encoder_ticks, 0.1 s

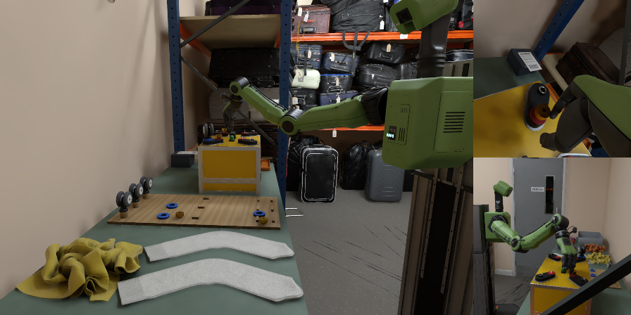R joints 63 52 58 -99 33, 503 -674 241, -4 -1 -100, 25 -97 0, 15, tips 16 25 124, 15 67 125, 6 44 74, -10 40 65. Torso joints 636. Base. Camera 704 724 391, -16 -97 -20, -99 17 0
2759,2635,2707,926,2420,15,16,25,124,15,67,125,6,44,74,-10,40,65,636,0,0,2048

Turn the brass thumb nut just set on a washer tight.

2753,2637,2714,921,2421,14,16,25,124,15,66,125,6,44,73,-10,40,66,636,0,0,2048
